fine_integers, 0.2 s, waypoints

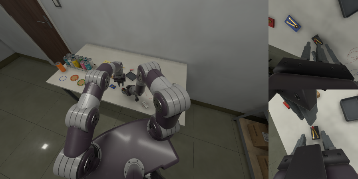R 479 -118 850, 63 32 -71, 45 -89 -1, 56. L 524 -91 892, 1 0 -100, -30 -95 0, 22. Camera 9 -26 1582, 51 -19 -84, -35 -94 0
47916,-11795,85028,-26762,-6265,-11020,5610,52357,-9057,89235,31029,-4790,120,2189

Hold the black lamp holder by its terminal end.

48718,-12122,82524,-26759,-6263,-11025,4709,51652,-9790,85308,31028,-4777,130,2189
